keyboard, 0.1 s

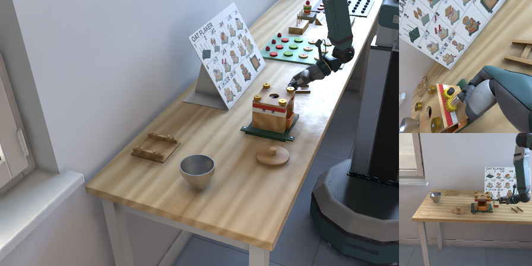R 279 763 1427, -66 17 -73, -48 66 58, 0, tips 21 44 80, 18 48 125, 6 43 74. Base. Camera 849, -3 54 84, 100 5 0

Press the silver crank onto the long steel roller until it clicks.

-
